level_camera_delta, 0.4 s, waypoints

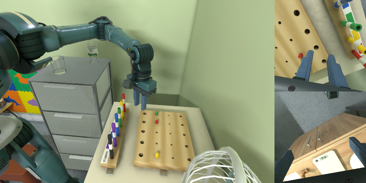R -314 170 -75, 0 100 0, 38 0 92, 110. L 18 382 497, 0 100 -1, -70 0 72, 28. Base. Camera 483, 1 54 84, 100 -2 0

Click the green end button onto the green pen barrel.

R500501500500500500500 L578548554500500499500 B500500500
